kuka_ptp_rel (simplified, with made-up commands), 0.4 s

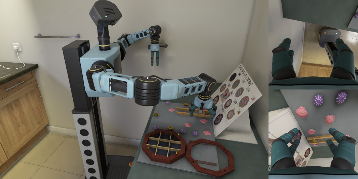R joints 96 40 -103 81 -74 65 58, 571 -148 99, 11 31 -95, -94 34 1, 77, tips 19 -45 130, 19 48 131, -19 47 131, -19 -49 132. L joints 115 95 -92 130 -76 109 -52, 322 360 221, 0 0 -100, 0 -100 0, 112, tips 19 66 131, 19 -66 131, -19 -66 131, -19 66 131. Torso joints 688. Base. Camera 330 -999 662, -11 89 -44, 99 11 -4

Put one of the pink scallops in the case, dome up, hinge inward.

R: PTP_REL {A1 1.95, A2 -11.13, A3 -3.68, A4 -6.64, A5 -2.88, A6 5.08, A7 23.67}
R: GRIP(40.9)
R: SET_thumb({thumb_x 0.0, thumb_y 12.0, thumb_z -13.0})
R: SET_index({index_x 0.0, index_y -15.8, index_z -19.2})
R: SET_middle({middle_x 0.0, middle_y -15.6, middle_z -17.0})
R: SET_ring({ring_x 0.0, ring_y 16.4, ring_z -19.5})
L: GRIP(111.5)
